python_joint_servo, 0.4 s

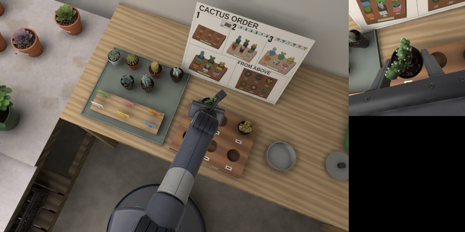R joints 13 21 86 7 39 -11, 588 -108 137, 56 -6 -83, -11 -99 0, 55. Torso joints 392. Base. Camera 279 -50 1048, 26 6 -96, 21 -98 0
arm.servo_j([0.232, 0.362, 1.504, 0.117, 0.683, -0.192])
arm.gripper.move(0.055)
torso.move(0.392)
base.move(0.000, 0.000, 0.000)

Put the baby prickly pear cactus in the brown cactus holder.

arm.servo_j([0.334, 0.397, 1.560, 0.011, 0.582, -0.019])
arm.gripper.move(0.049)
